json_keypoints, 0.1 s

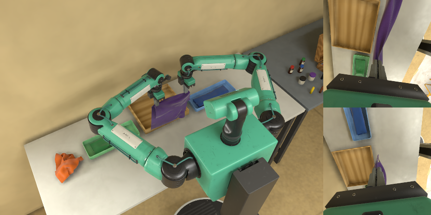R 576 -109 299, -1 -1 -100, -100 -6 1, 3. L 567 85 300, 0 0 -100, -100 -7 0, 2. Base. Camera -426 536 1566, 58 -28 -77, -46 -89 -2
{"right": {"points": [576.5, -108.3, 419.3, 587.1, -108.3, 299.2, 564.4, -109.8, 299.3]}, "left": {"points": [567.3, 85.0, 420.4, 556.2, 84.3, 300.4, 578.2, 85.9, 300.4]}, "base": [0.0, 0.0, 0.000]}

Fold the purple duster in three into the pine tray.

{"right": {"points": [576.7, -108.4, 419.2, 588.8, -108.5, 299.1, 563.1, -110.1, 299.3]}, "left": {"points": [567.2, 85.0, 420.5, 557.2, 84.6, 300.5, 577.1, 86.1, 300.5]}, "base": [0.1, 0.0, 0.000]}
